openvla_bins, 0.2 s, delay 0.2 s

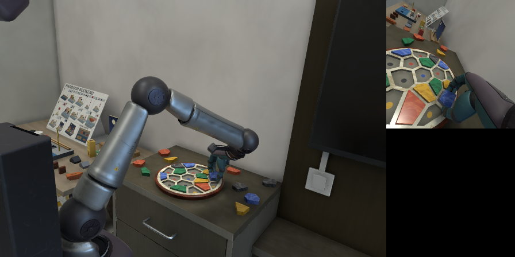R 84 173 1088, -16 89 42, -34 -45 82, 37, tips 15 20 124, 24 71 125, 6 74 126, -10 43 56, -22 42 51. Base. Camera 548, 6 -94 -32

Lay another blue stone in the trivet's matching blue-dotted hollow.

132 117 129 128 128 128 154 128 123 128 128 134 128 128 133 127 128 125 131 129 126 132 128 128 128
